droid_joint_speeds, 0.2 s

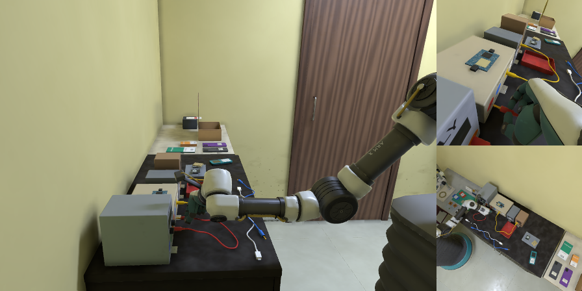R joints 29 12 64 -29 -75 105, 569 -446 35, 40 -5 -91, -13 -99 0, 0, tips 18 35 106, 19 55 108, 7 44 66, -10 42 58, -22 41 53. Torso joints 457. Base. Camera 624 378 538, -18 -94 -30, -98 18 1

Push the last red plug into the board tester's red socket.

[0.06, -0.01, -0.10, -0.02, 0.04, 0.01, 1.00, 0.000, 0.000, 0.000, 0.000, 0.000, 0.000, 0.000, 0.000, 0.000, 0.000, 0.000, 0.000, 0.000, 0.000, 0.000, 0.000, 0.000, 0.000, 0.00]
